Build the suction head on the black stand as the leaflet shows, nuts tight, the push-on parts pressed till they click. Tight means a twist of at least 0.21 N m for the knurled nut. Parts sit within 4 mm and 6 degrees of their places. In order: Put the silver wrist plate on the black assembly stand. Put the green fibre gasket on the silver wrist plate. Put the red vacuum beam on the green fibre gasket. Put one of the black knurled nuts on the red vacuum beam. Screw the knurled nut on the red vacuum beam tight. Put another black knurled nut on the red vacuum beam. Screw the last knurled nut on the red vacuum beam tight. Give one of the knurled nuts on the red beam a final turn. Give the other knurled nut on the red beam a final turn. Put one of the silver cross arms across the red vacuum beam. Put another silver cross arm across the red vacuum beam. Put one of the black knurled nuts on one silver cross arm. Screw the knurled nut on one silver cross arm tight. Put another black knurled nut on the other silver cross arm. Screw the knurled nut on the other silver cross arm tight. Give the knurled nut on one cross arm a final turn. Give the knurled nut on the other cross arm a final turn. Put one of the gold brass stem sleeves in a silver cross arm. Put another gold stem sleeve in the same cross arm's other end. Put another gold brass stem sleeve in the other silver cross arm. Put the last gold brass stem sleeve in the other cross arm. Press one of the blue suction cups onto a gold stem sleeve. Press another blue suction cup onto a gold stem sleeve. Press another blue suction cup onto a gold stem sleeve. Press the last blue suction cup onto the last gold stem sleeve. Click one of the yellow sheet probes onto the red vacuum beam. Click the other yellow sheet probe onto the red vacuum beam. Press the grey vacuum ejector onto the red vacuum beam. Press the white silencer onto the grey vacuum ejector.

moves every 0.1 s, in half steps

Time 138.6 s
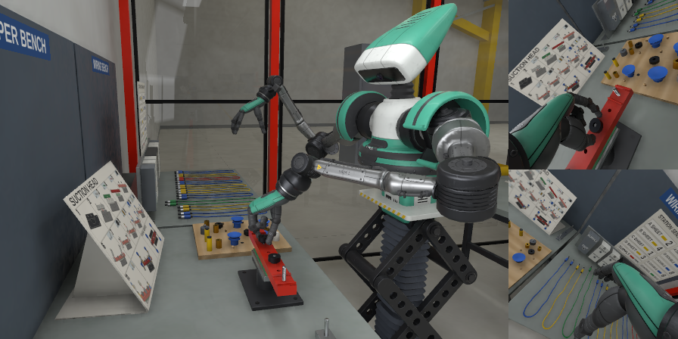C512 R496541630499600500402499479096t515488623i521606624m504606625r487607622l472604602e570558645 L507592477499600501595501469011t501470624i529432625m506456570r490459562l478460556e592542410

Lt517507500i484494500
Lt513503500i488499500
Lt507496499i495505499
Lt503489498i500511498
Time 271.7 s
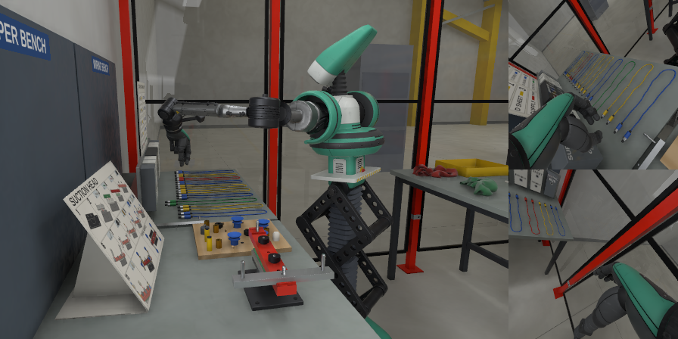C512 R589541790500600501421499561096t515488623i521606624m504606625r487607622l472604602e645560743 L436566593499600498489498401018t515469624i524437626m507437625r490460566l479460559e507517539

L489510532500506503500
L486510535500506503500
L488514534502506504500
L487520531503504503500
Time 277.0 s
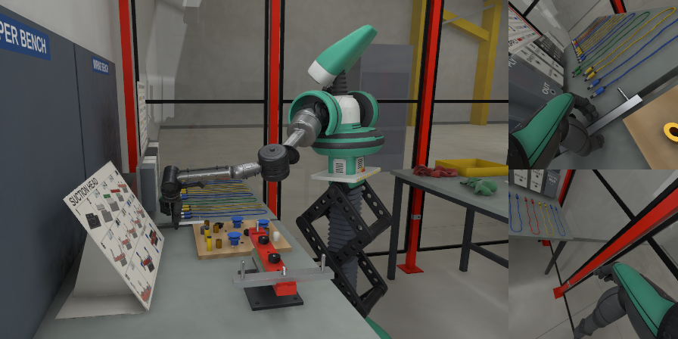C512 R589541790500600501420499561096t515488623i521606624m504606625r487607622l472604602e645560743 L432617571499600505521505402034t515477624i524429626m507429625r490460566l479460559e516556541

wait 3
Lt500501500
Lt500499500i500501500
L500500500500498500500t500495500i500506500m500505500
hold
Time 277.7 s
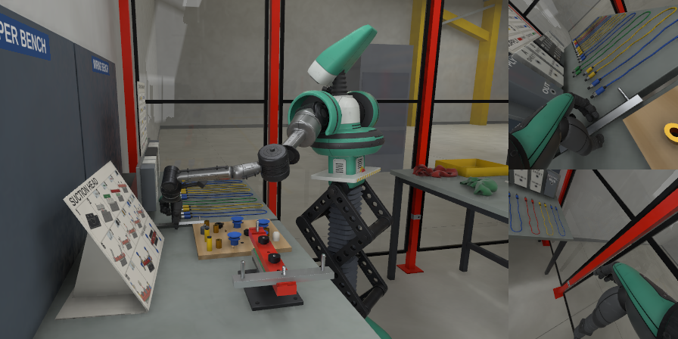C512 R589541790500600501420499561096t515488623i521606624m504606625r487607622l472604602e645560743 L432617570499600505522505403028t515475624i524432626m507432625r490460566l479460559e516556541

Lt500496500i500506500m500505500
L500498500501500498500t500496500i500506500m500505500
Lt500496500i500506500m500505500
Lt500496500i500506500m500505500
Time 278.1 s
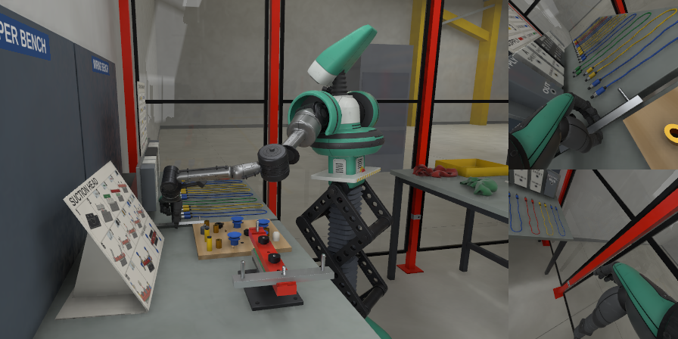C512 R589541790500600501420499561096t515488623i521606624m504606625r487607622l472604602e645560743 L432617571499600505522505403017t515470624i524439626m507438625r490460566l479460559e516556541

Lt500496500m500505500
Lt500496500i500501499m500505500
Lt500498500m499500500
Lt501489496i499509497m499506497r500500498l500500499
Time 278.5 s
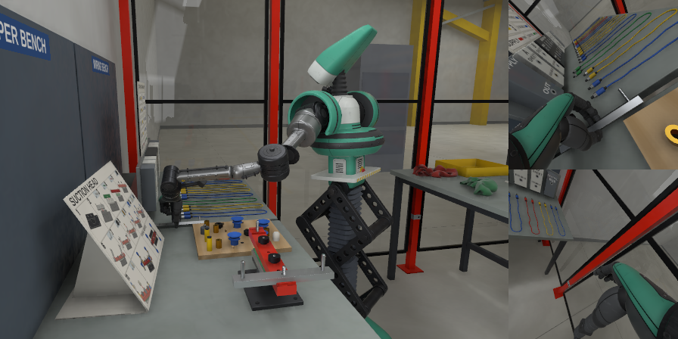C512 R589541790500600501421499561096t515488623i521606624m504606625r487607622l472604602e645560743 L432616571499600505522505403013t515468625i524440626m507440626r490460566l479460559e516556541

Lt502478491i498515495m499511494r500500497l500500497
Lt503471487i497518493m499516492l501500497
Lt503472488r500500497
Lr500500497l501499498
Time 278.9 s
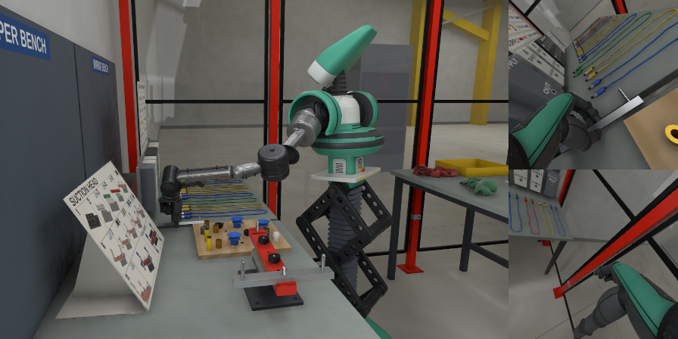C512 R589541790500600501421499561096t515488623i521606624m504606625r487607622l472604602e645560743 L432616571499600505522505403009t515466624i526442625m506441625r491460562l479460556e516556541

Li495516494l500500498
Lr499500497l500500498
hold
L500500497t503473488m500514493r500499497l500499498
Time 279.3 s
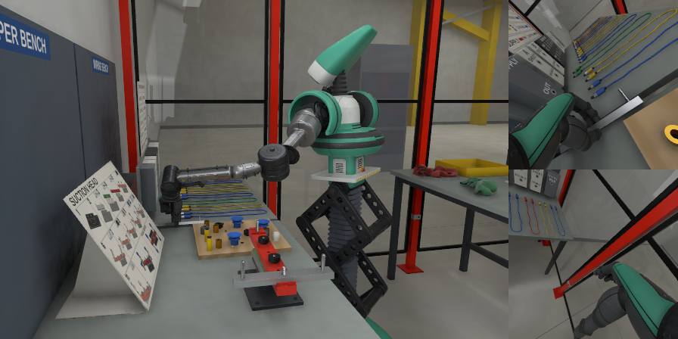C512 R589541790500600501420499561096t515488623i521606624m504606625r487607622l472604602e645560743 L432616571499600505522505403009t515466624i523442626m506441625r490460559l479460554e516556541

L500496500
L500492500t503475489m500513493r500499498l500499498
L500490500
L500490497t503481492m499511495r499499499l500499499
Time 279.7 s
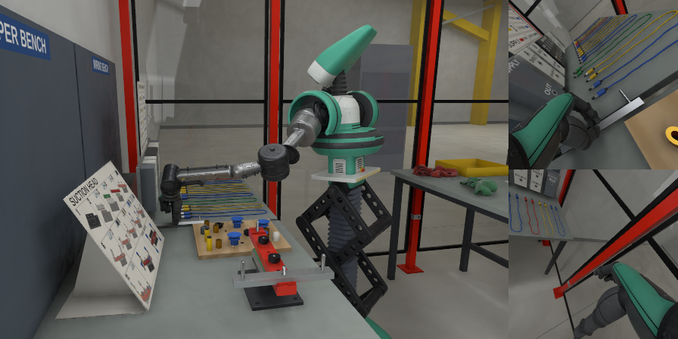C512 R589541790500600500421500561096t515488623i521606624m504606625r487607622l472604602e645560743 L432615571500600505522505403001t515460622i523444625m507444624r490459557l478459552e516556541

L500484497m498511495
L501480498t502481492i498513495r500499499
L500478500t502482493i498511496m499509496r500499499
L500480500t502484494i499509497m500507497
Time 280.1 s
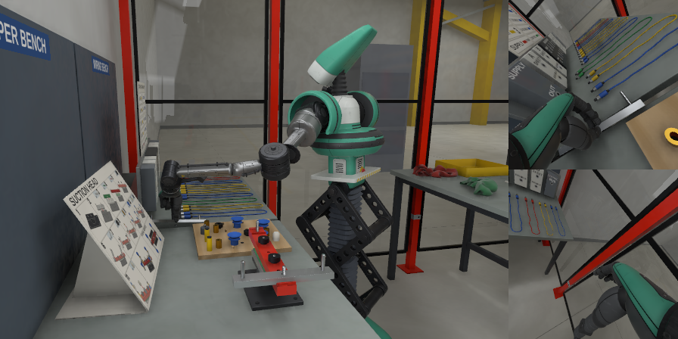C512 R589541790500600501420499561096t515488623i521606624m504606625r487607622l472604602e645560743 L432612570499600505523505403001t515462623i523447625m506446624r490457556l478458551e516555540

L499480502t502485495i499508497m500506498
L500482500t502488495i499507497m499504498
L500486500t501490496i498505498m499503498
Lt501493498i499504499m499502499
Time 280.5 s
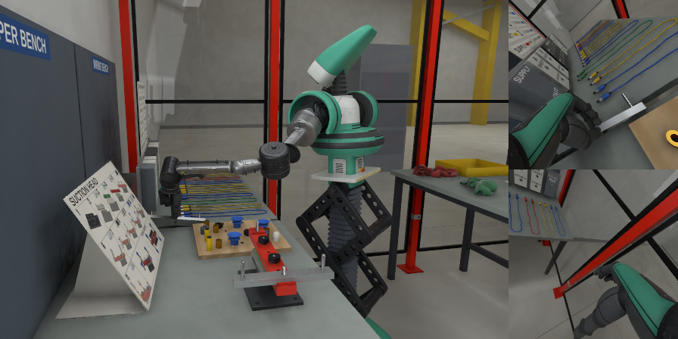C512 R589541790500600501420499561096t515488623i521606624m504606625r487607622l472604602e645560743 L432609571500600505522505403001t515462623i523447625m506446624r490457556l478458551e516554540

Lt501493498i499503499
hold
Lt501495499i500501499m500502500
L502502501t500504502i501496501m501497502r500502510l501503508
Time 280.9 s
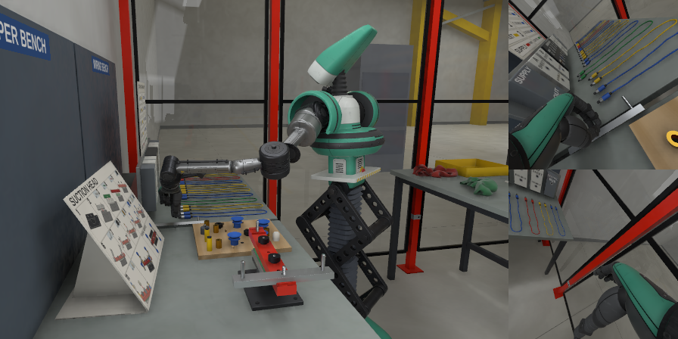C512 R589541790500600501420499561096t515488623i521606624m504606625r487607622l472604602e645560743 L432609571499600505522505403000t515458622i523448624m506448624r490458556l478458552e516554540

hold
hold
hold
L500502500t500505500i500495500m500495500
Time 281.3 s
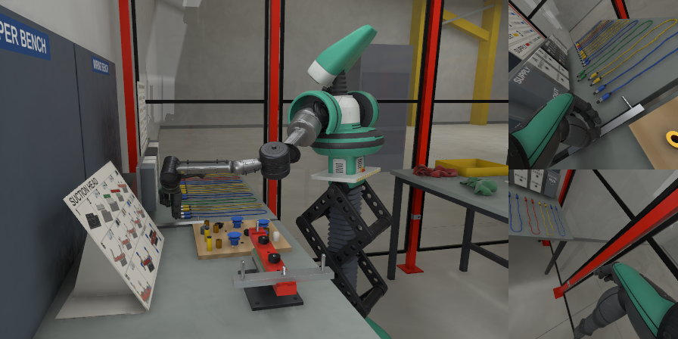C512 R589541790500600501420499561096t515488623i521606624m504606625r487607622l472604602e645560743 L432609571499600505522505403003t515462624i524445625m507444625r490459566l479461559e516554540

L498502499t500511500i500489500m500489500
L496504499t500512500i500488500m500488500
hold
L498504499i500496500
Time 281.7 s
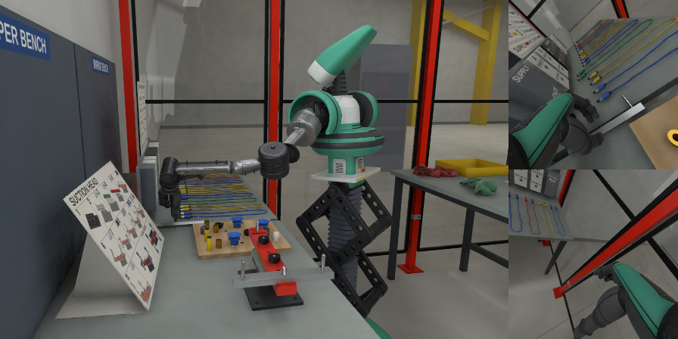C512 R589541790500600501420499561096t515488623i521606624m504606625r487607622l472604602e645560743 L431610571500600505522505403027t515474624i524432625m507432625r490459566l479461559e516554540

L498504499
L497504500500502503500
L497502500
L498502499500500500500
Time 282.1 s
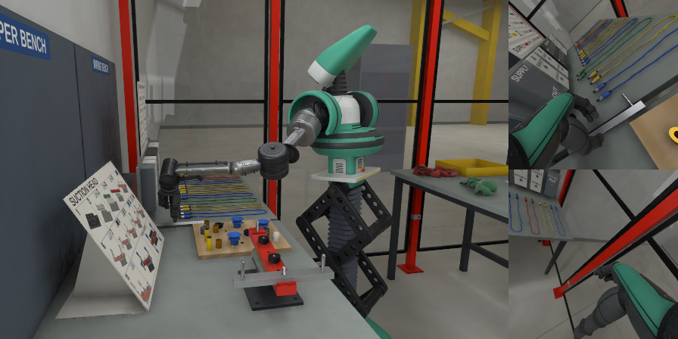C512 R589541790500600501420499561096t515488623i521606624m504606625r487607622l472604602e645560743 L431611570498600505521505402029t515475624i524431625m507431625r490459566l479461559e515554541

hold
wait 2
L500502500
L500506500
L500510500
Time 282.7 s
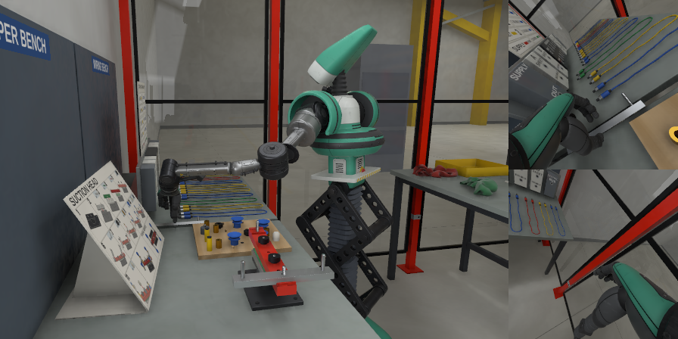C512 R589541790500600501420499561096t515488623i521606624m504606625r487607622l472604602e645560743 L431611570499600505522505403029t515475624i524431625m507431625r490459566l479461559e515554541

L500510500
L500510500
L500510500
L500510500
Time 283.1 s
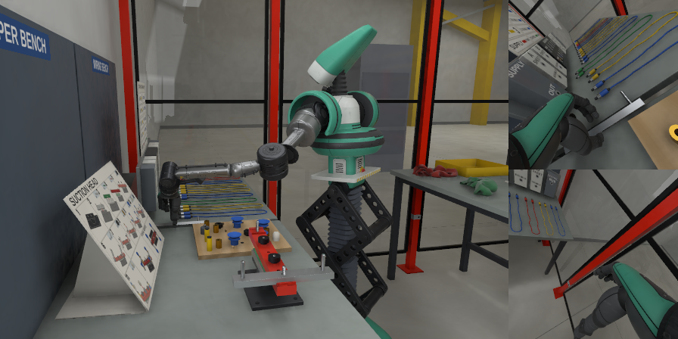C512 R589541790500600501420499561096t515488623i521606624m504606625r487607622l472604602e645560743 L431614570499600505522505403029t515475624i524431625m507431625r490459566l479461559e515555542

L500510500
L500510500
L500510500
L500508500
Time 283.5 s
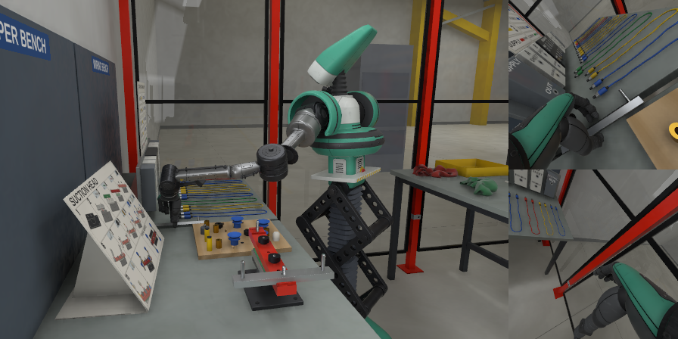C512 R589541790500600501420499561096t515488623i521606624m504606625r487607622l472604602e645560743 L431616570499600505522505403029t515475624i524431625m507431625r490459566l479461559e515556542

L500506500
L500504500
L500502500
L500504500
hold
L500500500
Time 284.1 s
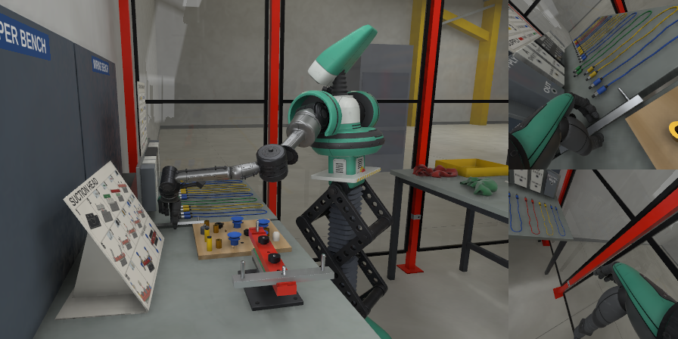C512 R589541790500600501420499561096t515488623i521606624m504606625r487607622l472604602e645560743 L431617571499600505522505403029t515475624i524431625m507431625r490459566l479461559e514556543

Lt500500501
hold
Lt499501501
hold
Lt499501500
hold
L500502503
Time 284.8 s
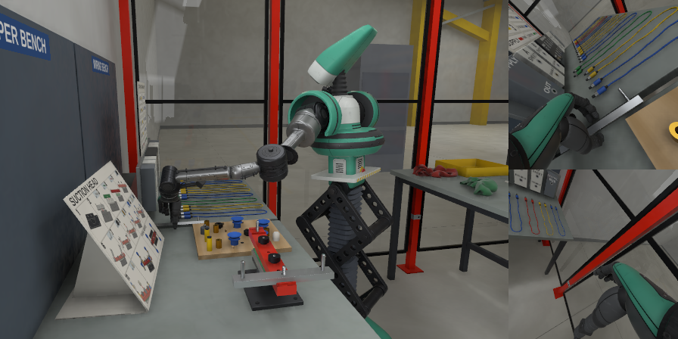C512 R589541790500600501420499561096t515488623i521606624m504606625r487607622l472604602e645560743 L431617571499600505522505403029t515475625i524431625m507431625r490459566l479461559e514556542

L499502507
L498502509
L497502510
L497502510t500499499
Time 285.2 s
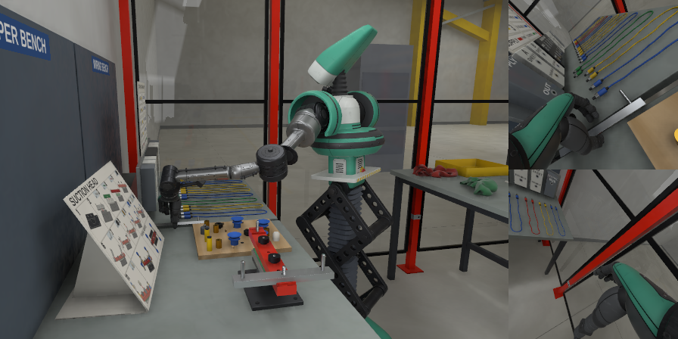C512 R589541790500600501420499561096t515488623i521606624m504606625r487607622l472604602e645560743 L430617572499600505522505403030t515477625i524431625m507431625r490459566l479461559e514556543

L498502509t500498499
L498502509
L498500509
L498500509t501495499
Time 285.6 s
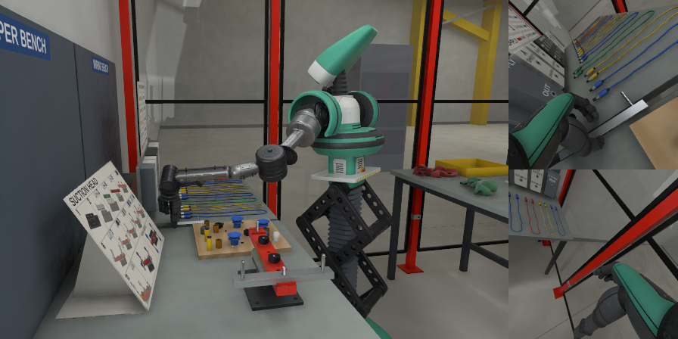C512 R589541789500600501420499561096t515488623i521606624m504606625r487607622l472604602e645560743 L430617574499600505522505403033t514479624i524431625m507431625r490459566l479461559e514557543

Lt501494499
Lt501493499
L499500504t501493500
Lt501492500
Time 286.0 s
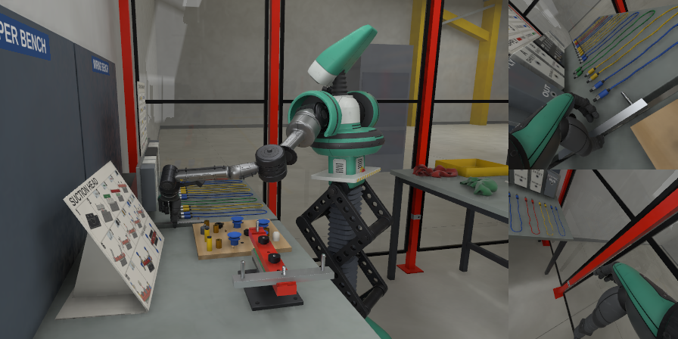C512 R589541790500600501420499561096t515488623i521606624m504606625r487607622l472604602e645560743 L430617574499600505522505403031t515477625i524431625m507431625r490459566l479461559e514557543

hold
Lt501493499
Lt501493499
hold
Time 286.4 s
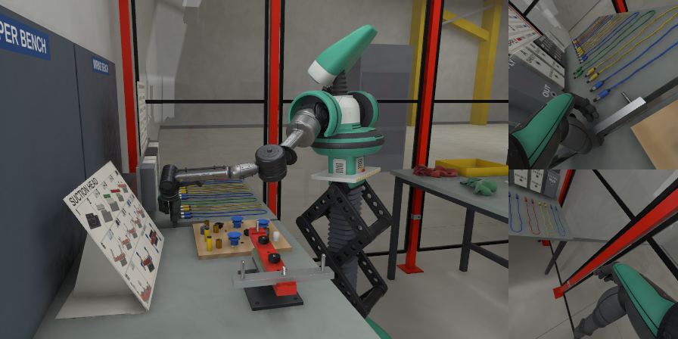C512 R589541790500600501420499561096t515488623i521606624m504606625r487607622l472604602e645560743 L430617574499600505522505403028t515474625i524431625m507431625r490459566l479461559e514557543

Lt500495499
hold
hold
Lt500497499
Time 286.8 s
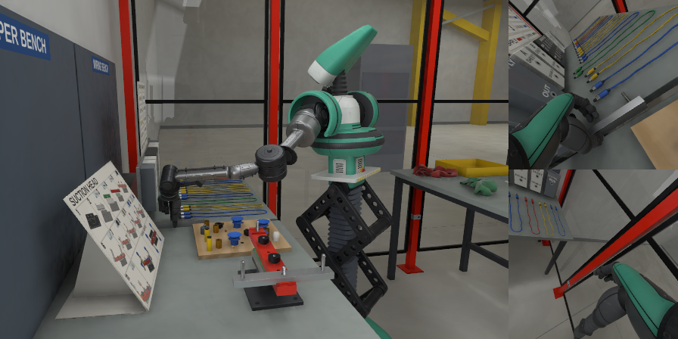C512 R589541790500600501420499561096t515488623i521606624m504606625r487607622l472604602e645560743 L430617574499600505522505403027t515473624i524431625m507431625r490459566l479461559e514557543

Lt500497499
L502500501t500499500i500505500m500505500
L501500498t500501500
L501500496i500505500m500505500
L502500494i500505500m500505500
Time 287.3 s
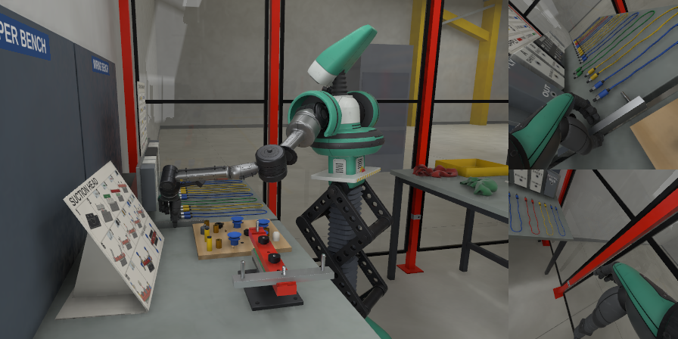C512 R589541790500600501421499561096t515488623i521606624m504606625r487607622l472604602e645560743 L430617574499600505522505403022t515474624i524437625m507437625r490459566l479461559e514557543

L501500493i500505500m500505500
L501500493i500505500m500505500
L501500493i500501500m499500500
L502502494t501491498i499503498m499503498r500500499l500500499
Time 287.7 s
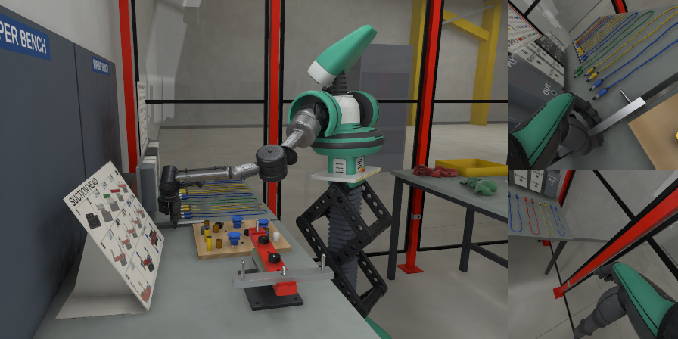C512 R589541790500600501421499561096t515488623i521606624m504606625r487607622l472604602e645560743 L430617573499600505522505403018t515474624i524442625m506442625r490459566l479461559e514557543

Lt502481495i498507497m499507496r500500497l500500498
Lt503471490i498512495m499512494l501500497
Lt503474490i498511496r500500497
Lt503474490i498512496m500512495r500500497l501499497
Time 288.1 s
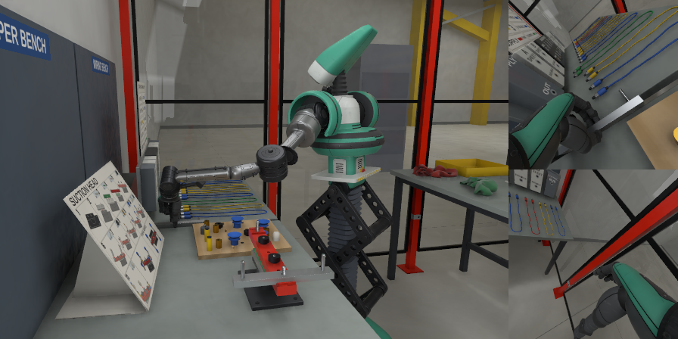C512 R589541790500600501420499561096t515488623i521606624m504606625r487607622l472604602e645560743 L431617572499600505522505403009t515468623i523444624m505444623r490459562l479461556e514557543

Lt503474490i498513495
L499500502m500512494r500500497l500500498
Ll500500498
Lt503473489r500499497l500500498
hold
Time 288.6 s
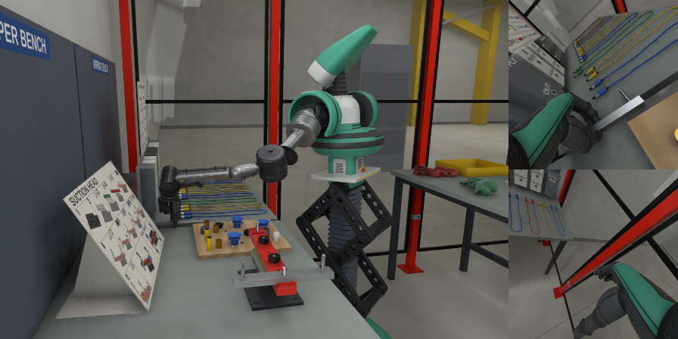C512 R589541790500600501420499561096t515488623i521606624m504606625r487607622l472604602e645560743 L430617572499600505522505403009t515469623i524445624m506445624r490459559l479460553e514557543

L500500500r500499498l500499499
L500498500
L500494500
L500490500r500499499l500499499
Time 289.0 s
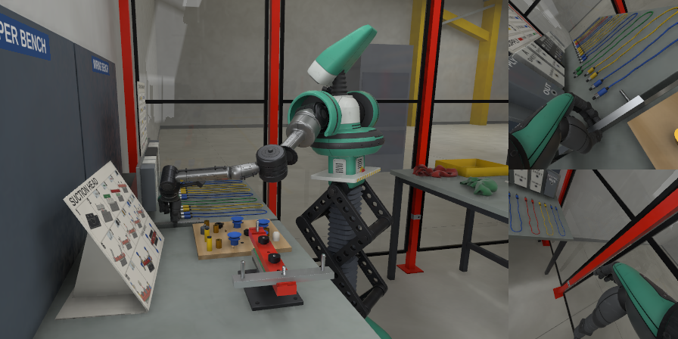C512 R589541790500600501421499561096t515488623i521606624m504606625r487607622l472604602e645560743 L431617572499600505522505403009t515468623i524445624m506444624r490458557l478459552e514557543

L500486500
L500482500
L500482500
L500478500
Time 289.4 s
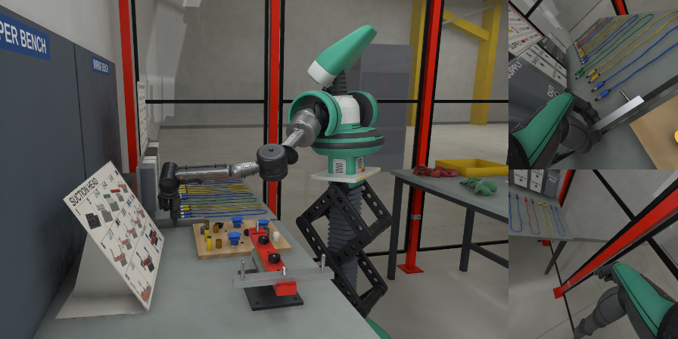C512 R589541790500600501421499561096t515488623i521606624m504606625r487607622l472604602e645560743 L430614572499600505522505403009t515468623i524445624m506444624r490458556l478458551e515556542

L501478498
L501478498
L502484501
L500488503
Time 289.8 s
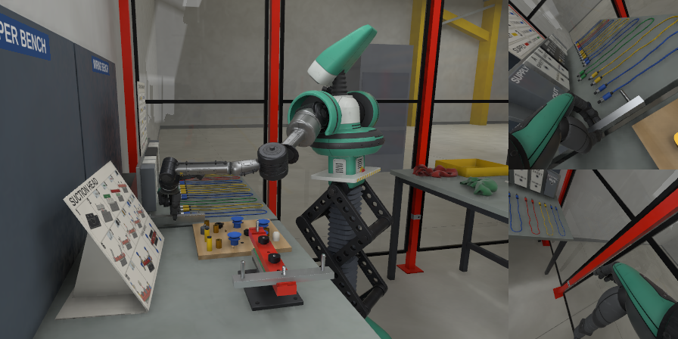C512 R589541790500600501420499561096t515488623i521606624m504606625r487607622l472604602e645560743 L431610572499600505522505403009t515468623i524445624m506444624r490458556l478458551e515555541

hold
hold
hold
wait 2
L503492500500492500500
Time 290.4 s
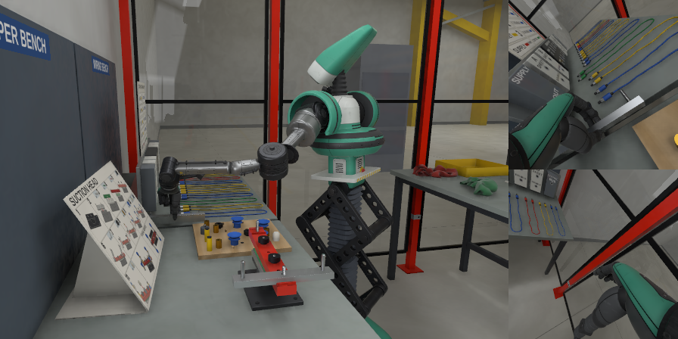C512 R589541790500600501420499561096t515488623i521606624m504606625r487607622l472604602e645560743 L431610572499600505522505403009t515468623i524445624m506444624r490458556l478458551e515555541

L504484501500482500500
L507478501500472500500
L507474501500466500500
L508478499500462500500e541506482
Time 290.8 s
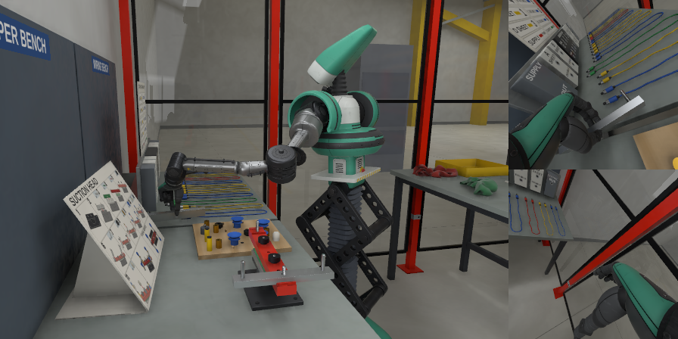C512 R589541790500600501420499561096t515488623i521606624m504606625r487607622l472604602e645560743 L432606572498600505539505408009t515468623i524445624m506444624r490458556l478458551e521556538

L507482498500460500500
L507488498500460500500
L506490499500462500500
L506490499500464500500
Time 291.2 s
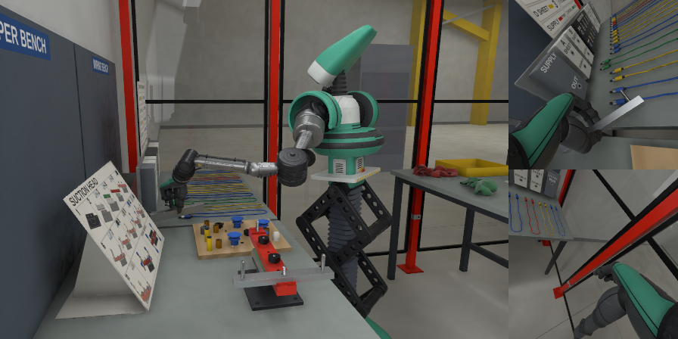C512 R589541790500600501420499561096t515488623i521606624m504606625r487607622l472604602e645560743 L433603572497600504566505425009t515468623i524445624m506444624r490458556l478458551e529558535

L504490498500466500500
L505492497500466500500
L505494497500464500500
L504494495500462500500
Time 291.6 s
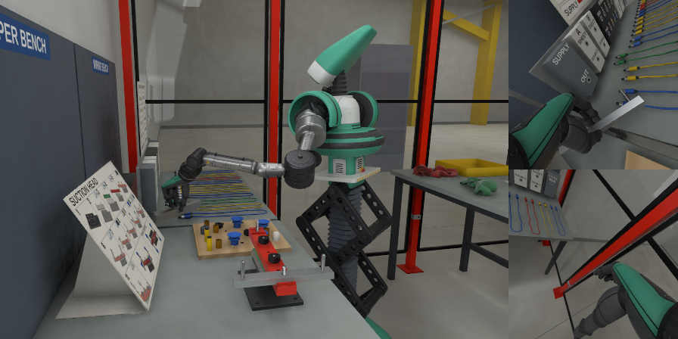C512 R589541790500600501420499561096t515488623i521606624m504606625r487607622l472604602e645560743 L434602571496600503583505445009t515468623i524445624m506444624r490458556l478458551e535559534

L506494492500460500500
L510494482499460502500e527502496
L511494470499460502500
L513496459500462500500t504474490i497513494m499512493r499499499
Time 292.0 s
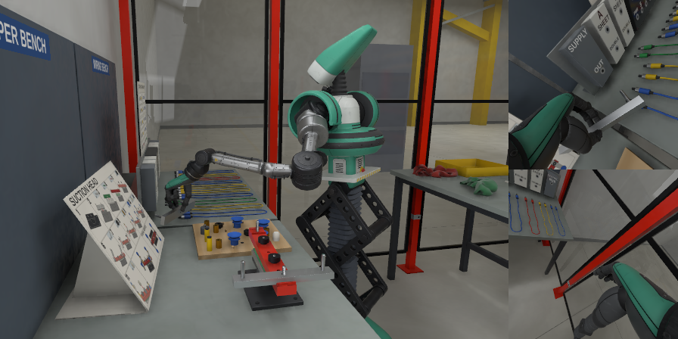C512 R589541790500600501420499561096t515488623i521606624m504606625r487607622l472604602e645560743 L435601567494600501595506468009t515468623i524445624m506444624r490458556l478458551e541560534

L515498453502460501500
L515498447500460503500
L515498447499462502500
L515498440499470502500
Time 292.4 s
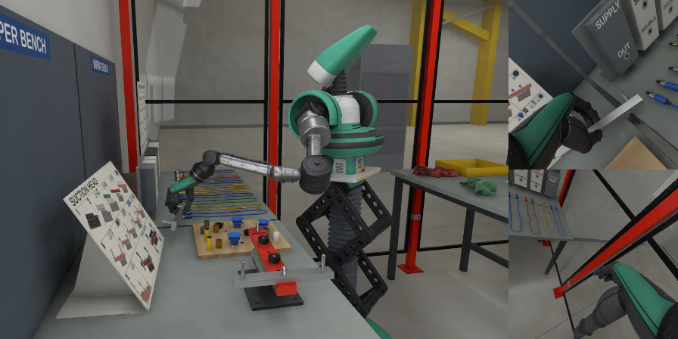C512 R589541790500600501420499561096t515488623i521606624m504606625r487607622l472604602e645560743 L438601555493600500600507499009t516468623i523444624m507445624r490457556l478458551e547564535

L516498430501480506500
L519502417499488507500
L520502413498494509500e538496498
L520500410498496509500
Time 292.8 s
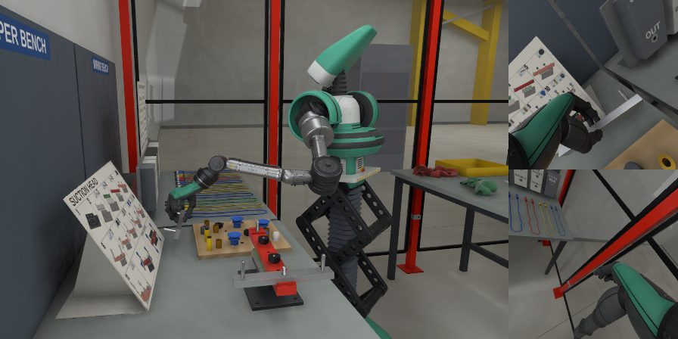C512 R589541790500600501420499561096t515488623i521606624m504606625r487607622l472604602e645560743 L442602538487599499599513507009t516468623i523444624m507445624r489457556l478458551e555565536

L520500410498496509500
L521500408498494509500
L520500410500494510500
L520500410500496510500
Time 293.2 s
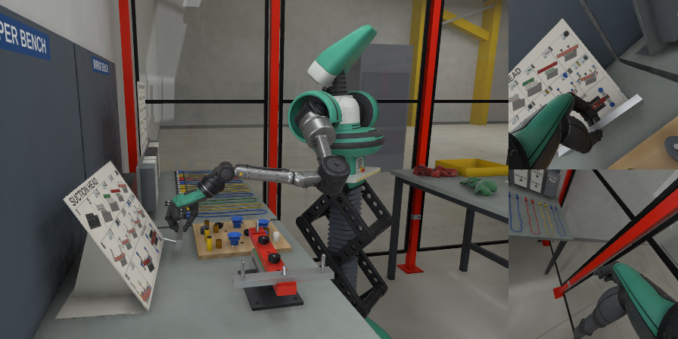C512 R589541790500600501420499561096t515488623i521606624m504606625r487607622l472604602e645560743 L445602518481598498598519511009t516468623i523444624m507445624r489457556l478458551e560564536

L520502410498496509500
L521504411498494509500
L520506416498494509500t502475490
L517510426
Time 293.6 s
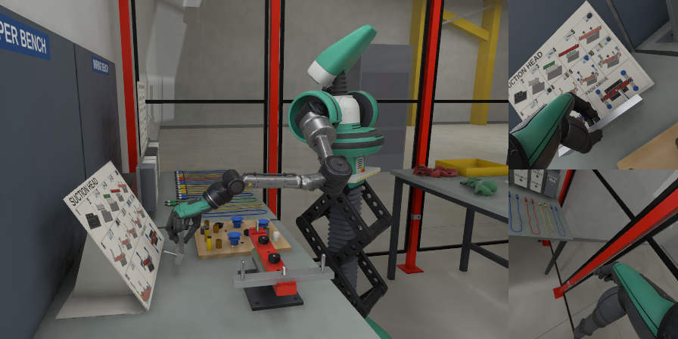C512 R589541790500600501420499561096t515488623i521606624m504606625r487607622l472604602e645560743 L449604500475597496596525514009t516468623i523444624m507445624r489457556l478458551e561564536

L512514438500498503500
L509518448
L508520455
L508520462
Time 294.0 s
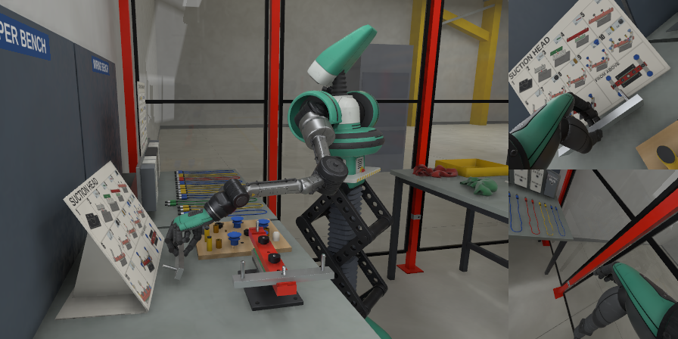C512 R589541790500600501420499561096t515488623i521606624m504606625r487607622l472604602e645560743 L451608489475597497596526514009t516468623i523444624m507445624r489457556l478458551e558565535

L508518468
L505508481
L502500494
hold
hold
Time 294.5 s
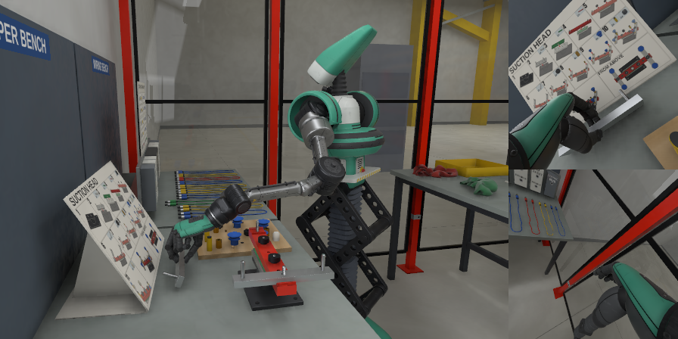C512 R589541790500600501420499561096t515488623i521606624m504606625r487607622l472604602e645560743 L452610485475597496596526514009t516468623i523444624m507445624r489457556l478458551e556565536

L502500501
L503504500
L502506501
L500504500499500502500
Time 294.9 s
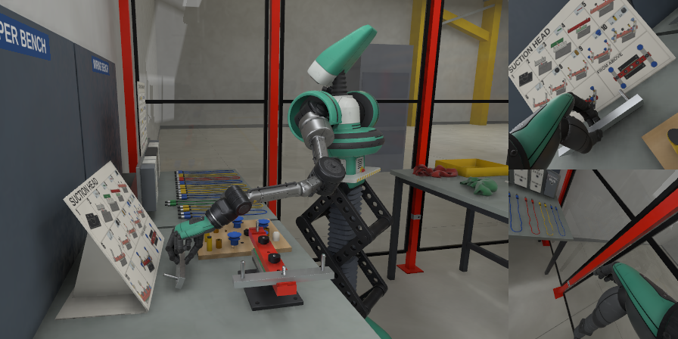C512 R589541790500600501420499561096t515488623i521606624m504606625r487607622l472604602e645560743 L452611485475597496596526514009t516468623i523444624m507445624r489457556l478458551e556565536

L500504500
L500504500
L502504501
L502504501
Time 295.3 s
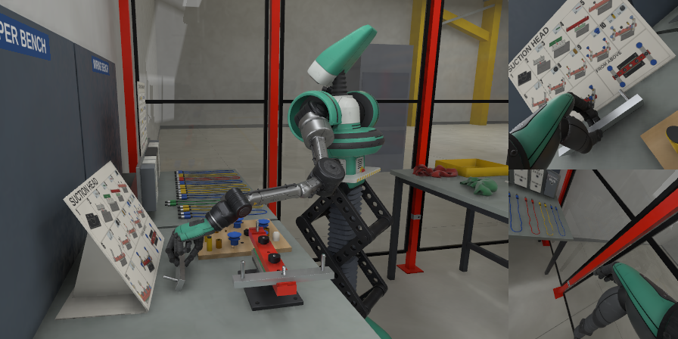C512 R589541790500600501420499561096t515488623i521606624m504606625r487607622l472604602e645560743 L452613485474596496595526514009t516468623i523444624m507445624r489457556l478458551e556566536

L502504501
L500506500
L500498500
Lt501475490
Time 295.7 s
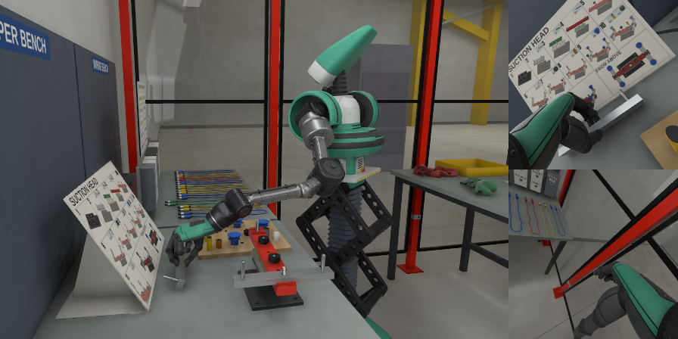C512 R589541790500600501420499561096t515488623i521606624m504606625r487607622l472604602e645560743 L452613485474596496595526514009t516468623i523444624m507445624r489457556l478458551e556566536

L500498500
hold
hold
hold
